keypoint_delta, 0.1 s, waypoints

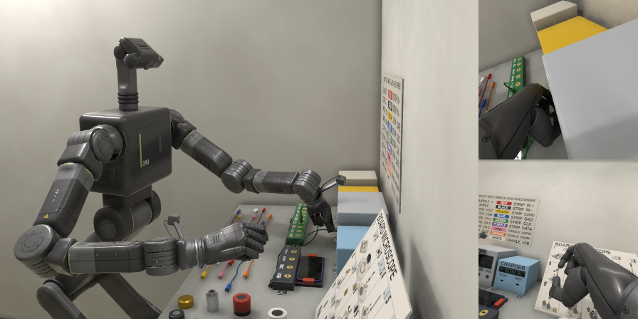R 27 401 914, 73 54 41, 66 -71 -24, 9, tips 18 30 107, 18 64 108, 6 43 74, -10 41 66, -21 39 59. L 281 551 1361, 31 94 -16, -18 -11 -98, 0, tips 15 -37 106, 18 -58 109, 6 -45 62, -10 -43 55, -22 -42 51. Base. Camera 1339, -1 21 98, 100 5 0

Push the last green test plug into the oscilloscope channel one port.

R501500500502498499496504501t500500500i500500500m500500499r500500500l501500499 L507499498500498495501499504t505484491i504518488m500500500r500500501l500500500 B500500499
